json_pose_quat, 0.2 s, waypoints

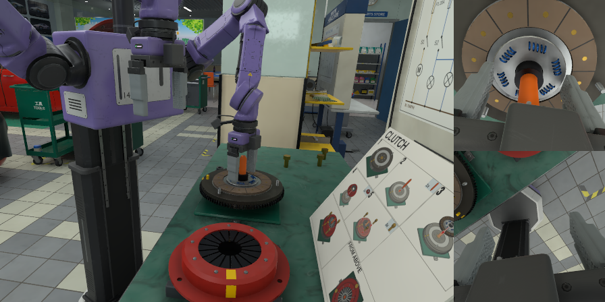R 393 -178 310, 0 0 -100, 5 -100 0, 94. L 420 97 93, 0 0 -100, -1 -100 0, 84. Base. Camera 823 -564 401, -54 78 -30, 81 58 4
{"right": {"position": [0.393, -0.178, 0.310], "rotation": [0.001, -1.000, -0.026, 0.000], "gripper": 0.094}, "left": {"position": [0.420, 0.097, 0.093], "rotation": [0.000, 1.000, -0.004, 0.000], "gripper": 0.084}, "base": [0.000, 0.000, 0.000]}

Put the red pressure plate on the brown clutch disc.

{"right": {"position": [0.444, -0.191, 0.306], "rotation": [0.001, -0.980, -0.199, 0.000]}, "left": {"position": [0.420, 0.097, 0.134], "rotation": [0.000, 0.999, -0.035, 0.000], "gripper": 0.093}}
